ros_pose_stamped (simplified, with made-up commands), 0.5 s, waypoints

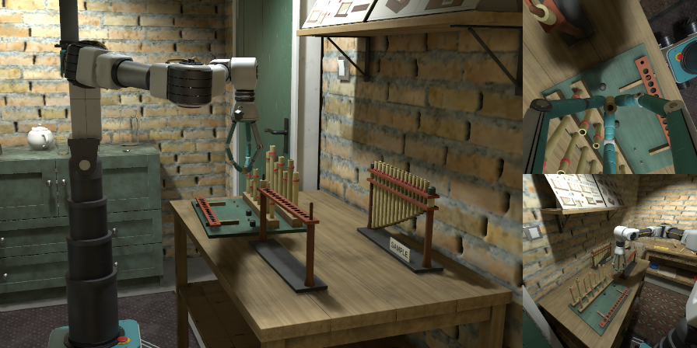R 469 -203 1000, 0 1 -100, -55 84 0, 13, tips 0 -13 198, 12 7 198, -11 5 199. Base. Camera 65 -1854 1333, 26 94 -20, 96 -26 1
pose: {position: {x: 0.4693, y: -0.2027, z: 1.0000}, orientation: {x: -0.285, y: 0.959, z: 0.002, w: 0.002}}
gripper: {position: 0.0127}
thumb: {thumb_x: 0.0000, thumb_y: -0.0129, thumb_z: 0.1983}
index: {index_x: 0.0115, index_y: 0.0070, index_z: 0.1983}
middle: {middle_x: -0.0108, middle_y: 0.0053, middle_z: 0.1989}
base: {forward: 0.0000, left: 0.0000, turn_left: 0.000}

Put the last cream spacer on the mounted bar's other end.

pose: {position: {x: 0.4828, y: -0.3442, z: 1.0406}, orientation: {x: -0.284, y: 0.959, z: 0.000, w: 0.000}}
gripper: {position: 0.0003}
thumb: {thumb_x: 0.0000, thumb_y: -0.0052, thumb_z: 0.1956}
index: {index_x: 0.0015, index_y: 0.0000, index_z: 0.1944}
middle: {middle_x: -0.0001, middle_y: -0.0010, middle_z: 0.1948}
